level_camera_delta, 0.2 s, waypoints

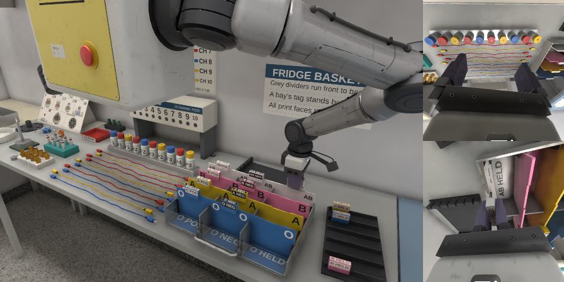R 255 480 737, 0 100 0, -53 0 -85, 12. L -258 299 1138, 8 100 1, 75 -5 -65, 94. Base. Camera 609, -1 41 91, 100 1 0

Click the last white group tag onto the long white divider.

R500504500500500500488 B500500500
